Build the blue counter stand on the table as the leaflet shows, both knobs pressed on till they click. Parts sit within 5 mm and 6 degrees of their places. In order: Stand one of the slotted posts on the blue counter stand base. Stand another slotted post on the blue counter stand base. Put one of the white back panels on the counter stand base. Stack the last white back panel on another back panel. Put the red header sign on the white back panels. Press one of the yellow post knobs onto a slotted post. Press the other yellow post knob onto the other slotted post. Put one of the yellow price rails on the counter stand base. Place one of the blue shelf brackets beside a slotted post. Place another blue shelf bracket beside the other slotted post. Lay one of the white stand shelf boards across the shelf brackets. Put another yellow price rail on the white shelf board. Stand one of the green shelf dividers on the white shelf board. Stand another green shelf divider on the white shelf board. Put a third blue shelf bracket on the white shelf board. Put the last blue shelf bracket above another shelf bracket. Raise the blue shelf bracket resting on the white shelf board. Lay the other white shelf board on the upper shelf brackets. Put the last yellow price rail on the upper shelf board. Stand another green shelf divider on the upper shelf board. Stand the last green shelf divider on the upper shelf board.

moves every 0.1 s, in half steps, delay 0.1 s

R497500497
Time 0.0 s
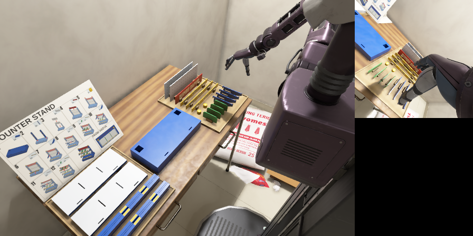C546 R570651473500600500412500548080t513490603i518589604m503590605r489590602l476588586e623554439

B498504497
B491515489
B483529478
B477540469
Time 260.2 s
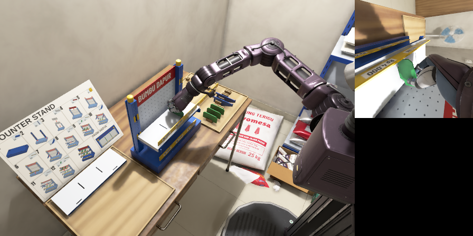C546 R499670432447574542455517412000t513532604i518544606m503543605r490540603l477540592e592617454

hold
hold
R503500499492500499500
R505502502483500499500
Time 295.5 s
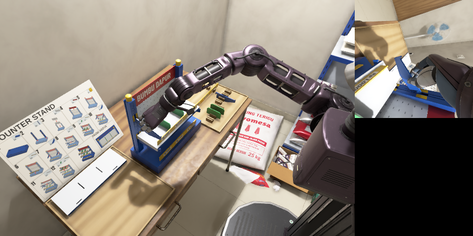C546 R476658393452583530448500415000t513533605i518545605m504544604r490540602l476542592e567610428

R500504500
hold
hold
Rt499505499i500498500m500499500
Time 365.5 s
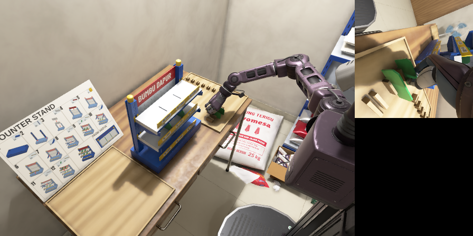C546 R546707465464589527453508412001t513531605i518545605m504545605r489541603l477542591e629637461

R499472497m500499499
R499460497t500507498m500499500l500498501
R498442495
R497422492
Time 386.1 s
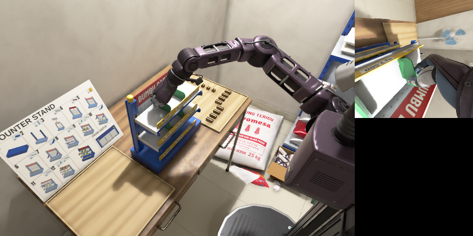C546 R486646414456579542459524412000t513533605i517546605m504543605r489540602l477540592e575605436

R507502499485502500500
R505504502480504495500
R500506504480502491500
R497508503485500489500t498509497r500499500
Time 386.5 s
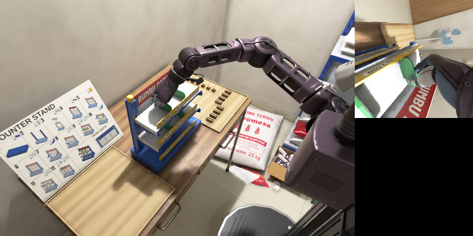C546 R487646414457582537459519411000t513533605i517546605m504543605r489540602l477540592e576608438

R496506500
R496504498499500497500
R498502499
hold
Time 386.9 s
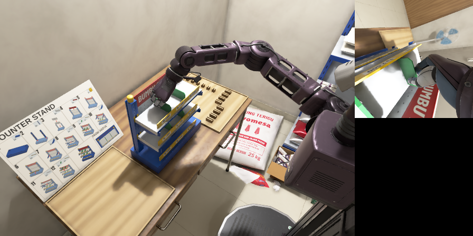C546 R486648415462588530459513410000t512533605i517546605m504543605r489540602l477540592e574610437

Rt499510496i500494498r501498499
Rt499511496
R498500499t499512495i500493498m500497499
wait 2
Rt499512496
Rt499506498i500497498m500499499r500499500
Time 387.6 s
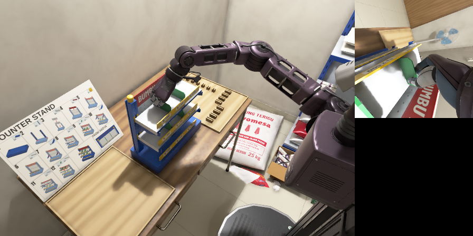C546 R486648415462588530459513410000t512533605i517546605m504543605r490540602l477540592e574611437

Rt500501500i500501500m500501500r500500501
Rt500498500i500502500m500502500r500502500l500502500
Rt500496500i500504500m500504500r500503499l500504500
Rt500493500i500507500m500509500r500510500l499514501
Rm500507500r500508500
Ri500503500m500505500r500508500l500507500
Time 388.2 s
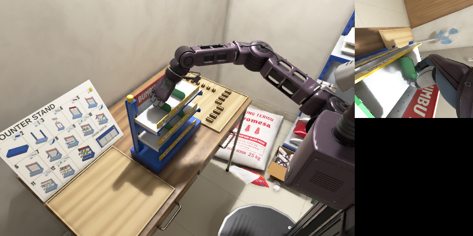C546 R486648416462588530459513410007t513529605i517550605m504548605r490544602l477545592e574611437

Rt500499500r500505500l501504499
Ri500499500
Rr500502500
Rl500501500
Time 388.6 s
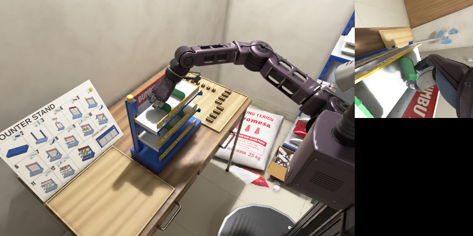C546 R486648416462588530459513410014t513526605i517553605m504553605r490552603l477554592e574611437

hold
R501494498
R501490498
R502482496e500486496
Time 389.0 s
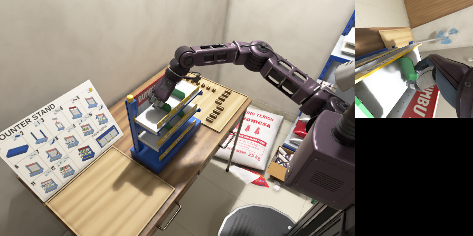C546 R486648416462588530459513410014t513526605i517553605m504553605r490553602l477555592e574610437

R500472496e501480492
R500466496
R502470496
R501476498
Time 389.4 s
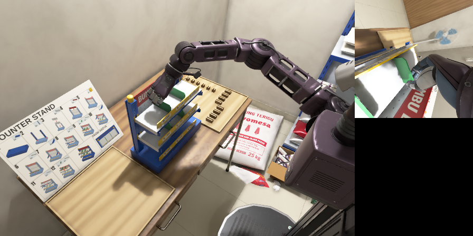C546 R486643415462588530459513410014t513526605i517553605m504553605r490553602l477555592e574607435

R501484498
R501490498
hold
hold
